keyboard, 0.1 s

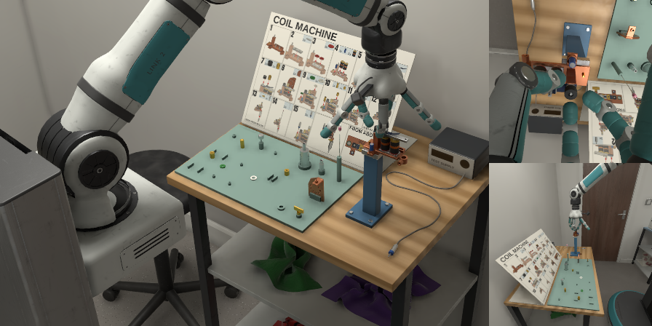R 216 924 1368, 0 100 0, -4 0 100, 28, tips 0 -22 146, 113 -37 129, 13 18 147, -13 18 147, -112 -36 130. Base. Camera 1162, -4 59 81, 100 6 0

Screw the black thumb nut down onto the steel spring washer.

> x9
